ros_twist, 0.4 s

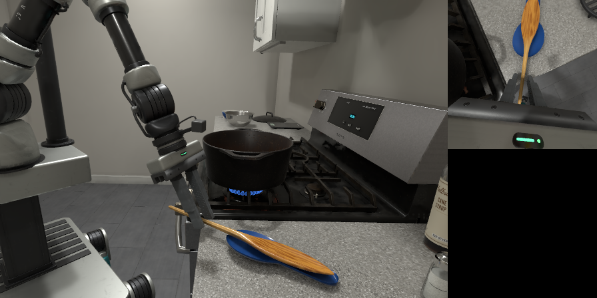R 444 276 33, 39 18 -91, 22 -97 -10, 28. Camera 833 -67 348, -67 69 -28, 71 70 3

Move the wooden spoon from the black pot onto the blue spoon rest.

twist: {linear: {x: -0.006, y: -0.005, z: 0.044}, angular: {x: 0.00, y: 0.00, z: 0.00}}
gripper: {position: 0.042}
